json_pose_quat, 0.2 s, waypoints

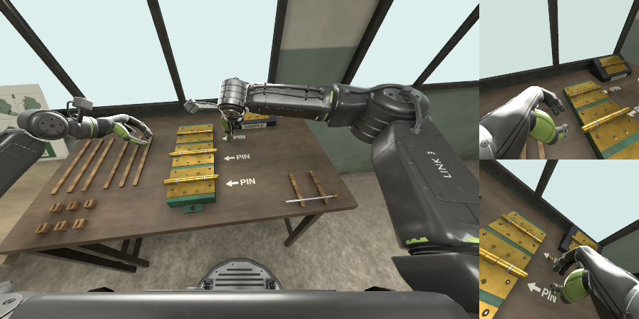R 530 32 941, 0 1 -100, 100 8 0, 22, tips 15 28 124, 24 65 125, 6 66 125, -10 40 66, -22 39 60. L 505 321 946, 6 -56 -82, -100 -8 -2, 25, tips 15 -27 124, 23 -67 126, 6 -67 125, -10 -41 66, -21 -39 59. Base. Head 0 50. Camera 92 -6 1318, 65 0 -76, 0 -100 0
{"right": {"position": [0.530, 0.032, 0.941], "rotation": [0.001, -0.679, -0.734, -0.003], "gripper": 0.022, "thumb": [0.015, 0.028, 0.124], "index": [0.024, 0.065, 0.125], "middle": [0.006, 0.066, 0.125], "ring": [-0.010, 0.040, 0.066], "little": [-0.022, 0.039, 0.060]}, "left": {"position": [0.505, 0.321, 0.946], "rotation": [0.194, 0.701, -0.648, 0.225], "gripper": 0.025, "thumb": [0.015, -0.027, 0.124], "index": [0.023, -0.067, 0.126], "middle": [0.006, -0.067, 0.125], "ring": [-0.010, -0.041, 0.066], "little": [-0.021, -0.039, 0.059]}, "base": [0.000, 0.000, 0.000], "head": [-0.002, 0.871]}

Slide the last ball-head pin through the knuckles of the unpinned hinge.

{"right": {"position": [0.534, 0.037, 0.938], "rotation": [0.001, -0.679, -0.734, 0.001], "little": [-0.021, 0.039, 0.060]}, "left": {"position": [0.509, 0.326, 0.942], "rotation": [0.198, 0.701, -0.647, 0.225], "index": [0.023, -0.066, 0.126]}, "base": [0.023, 0.031, -0.077]}
